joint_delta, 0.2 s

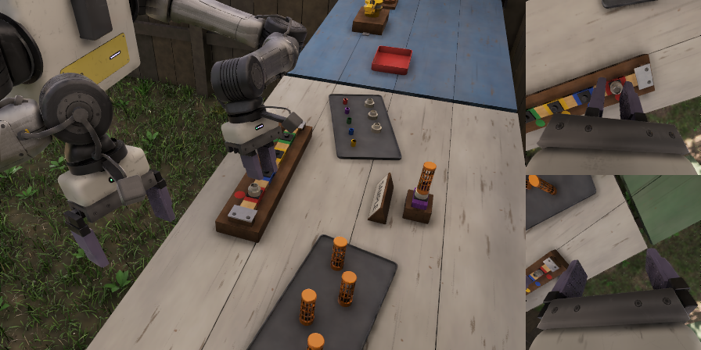R joints 87 77 -74 130 80 -95 -109, 419 -373 204, 29 -11 -95, -35 -94 0, 94. L joints 74 11 -78 104 -122 92 60, 484 -72 106, 31 -16 -94, -46 -89 0, 25. Torso joints 248. Camera 728 -689 628, -28 72 -63, 93 36 0

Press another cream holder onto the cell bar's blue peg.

L506557523511520504492511
